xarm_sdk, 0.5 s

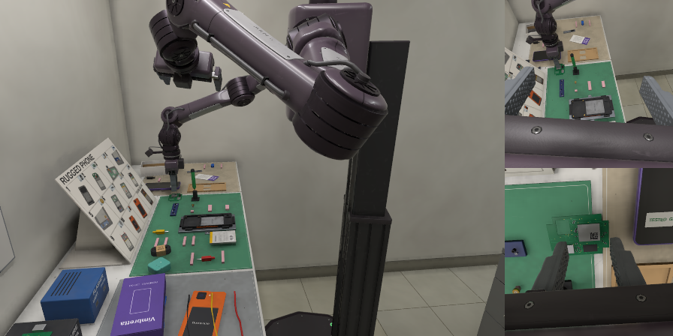R 593 -233 45, 0 0 -100, 28 -96 0, 43. L 352 174 494, 15 -88 -45, -99 -11 -13, 110. Base. Camera 100 932 562, 14 -93 -34, -99 -14 0
right.set_servo_cartesian([592.6, -233.1, 45.5, -179.9, -0.1, 16.1])
right.set_gripper_position(330)
left.set_servo_cartesian([352.1, 173.7, 493.6, -164.0, -62.1, -98.0])
left.set_gripper_position(850)
base.move(0.0, 0.0, 0.0)

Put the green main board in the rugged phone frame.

right.set_servo_cartesian([596.6, -232.3, 11.3, -179.9, -0.3, 15.7])
right.set_gripper_position(242)
left.set_servo_cartesian([352.2, 174.5, 493.5, -163.9, -62.1, -98.1])
